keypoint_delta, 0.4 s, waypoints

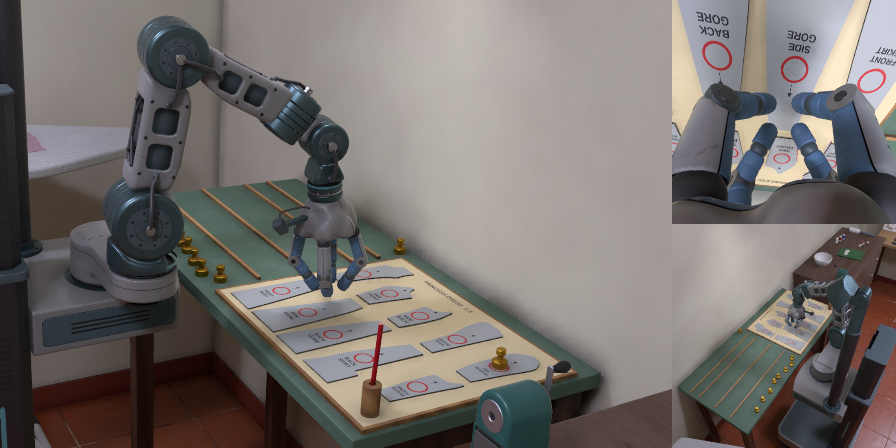R 34 711 1591, 10 99 5, 9 -6 99, 30, tips 0 -24 157, 24 0 157, 0 25 157, -24 0 157. Base. Camera 770, 2 35 93, 100 -7 0

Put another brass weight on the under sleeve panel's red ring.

R385499581483500488476504498t500500500i500500500m500499500r500500500 B500500500
